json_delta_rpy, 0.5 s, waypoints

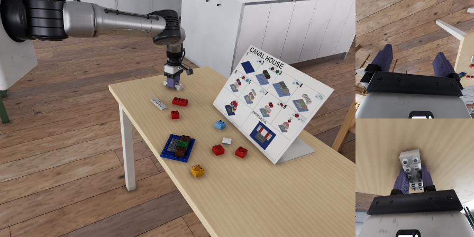R 552 -536 19, 0 0 -100, -88 48 0, 31. L 521 177 300, 7 -6 -100, 7 -100 7, 94. Base. Camera -675 -606 640, 83 3 -56, 6 -100 5

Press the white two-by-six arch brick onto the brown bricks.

{"right": {"position": {"x": -58.5, "y": -9.7, "z": 35.9}, "rotation": {"roll": -0.2, "pitch": -0.1, "yaw": 11.2}, "grip": 0.00}, "left": {"position": {"x": 0.0, "y": -0.1, "z": 0.0}}}
